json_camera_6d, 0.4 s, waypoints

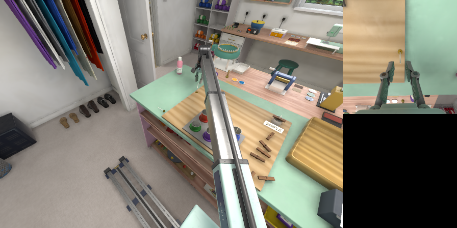R 214 -261 1044, 0 68 74, -73 -51 47, 28. Base. Camera 724, 0 -68 -74
{"arm": {"position": [0.214, -0.261, 1.044], "rotation": [-0.688, 0.535, -0.490, -0.726, -0.507, 0.465], "gripper": 0.028}, "base": [0.000, 0.000, 0.000]}

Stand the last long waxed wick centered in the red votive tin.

{"arm": {"position": [0.213, -0.241, 1.066], "rotation": [-0.688, 0.535, -0.490, -0.726, -0.507, 0.465], "gripper": 0.028}, "base": [0.000, 0.000, 0.000]}
